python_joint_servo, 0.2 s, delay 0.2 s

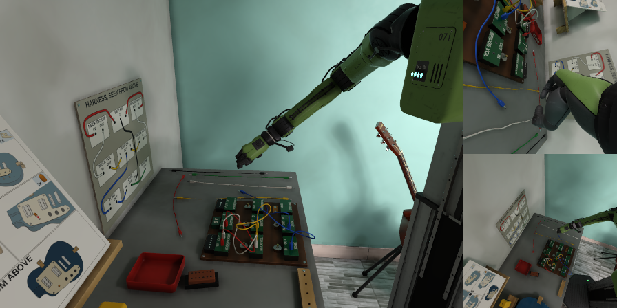R joints -36 62 87 2 13, 371 -529 920, 40 -47 -79, 80 59 6, 10, tips 17 29 106, 18 64 108, 6 43 74, -10 40 66. Torso joints 862. Base. Camera 635 501 1412, -19 -90 -38, -98 22 -2
arm.servo_j([-0.629, 1.087, 1.516, 0.036, 0.235])
arm.gripper.move(0.010)
arm.move_thumb(0.017, 0.029, 0.106)
arm.move_index(0.018, 0.064, 0.108)
arm.move_middle(0.006, 0.043, 0.074)
arm.move_ring(-0.010, 0.040, 0.066)
torso.move(0.862)
base.move(0.000, 0.000, 0.000)

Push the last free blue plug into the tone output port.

arm.servo_j([-0.646, 1.119, 1.535, 0.025, 0.268])
arm.move_middle(0.006, 0.044, 0.074)
arm.move_ring(-0.010, 0.040, 0.065)
torso.move(0.833)
